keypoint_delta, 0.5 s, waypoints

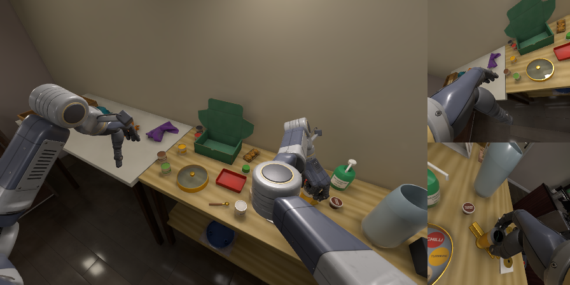R 348 547 403, -1 100 0, 58 1 -82, 42, tips 15 18 125, 24 75 126, 6 75 126, -10 40 66, -21 39 59. L -264 371 422, 0 100 0, -9 0 -100, 96, tips 15 12 123, 21 -106 124, 4 -106 125, -13 -107 122, -28 -104 102. Base. Camera 1386, 0 63 78, 100 0 0

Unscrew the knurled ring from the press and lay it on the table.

R500500502509501482490501515t504542484i497477494m500479492r500500497l500500498 L500500499499500501499500501 B500500500
